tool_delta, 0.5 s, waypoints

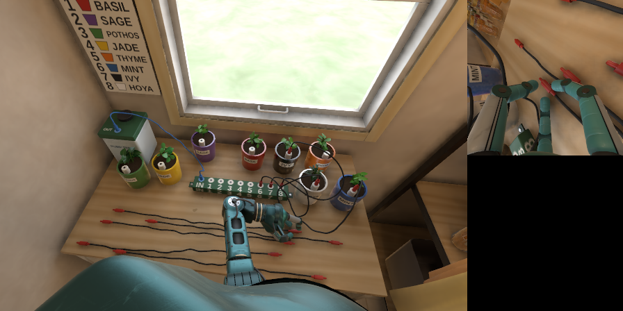R 207 789 295, 69 72 -6, -72 69 7, 28, tips 0 -22 152, 19 11 152, -19 11 152. Base. Head 41 52. Camera 814, 0 78 62, 100 0 0

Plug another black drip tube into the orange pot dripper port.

R500501515500500500501t500500500i501501500m501500500 B500500500
